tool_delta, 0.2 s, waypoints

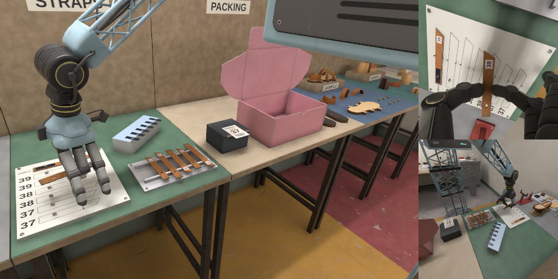R -337 422 555, -14 99 5, 73 14 -67, 12, tips 0 -19 158, 30 111 167, 0 16 160, -30 111 167. Base. Camera 496, 3 49 87, 100 -5 0

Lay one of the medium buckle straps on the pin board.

R488498522482506520488t500502500i500500500m500498498r500500500 B500500500
